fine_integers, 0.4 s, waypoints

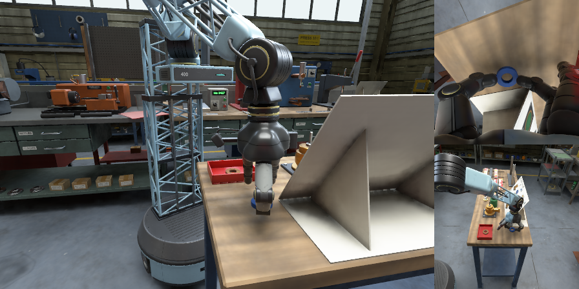R 828 -209 35, 5 2 -100, -72 69 -2, 36, tips 0 -30 158, 30 107 170, 0 29 160, -30 109 169. Camera 1103 -518 287, -78 55 -29, 57 82 0
82754,-20883,3539,-12153,28411,-58,3599,0,-2996,15825,3034,10692,16998,0,2933,16041,-3034,10873,16924

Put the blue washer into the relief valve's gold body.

81734,-19962,10668,-11011,24946,736,2127,0,-2411,15629,3034,9750,17479,0,2122,15725,-3034,9913,17437
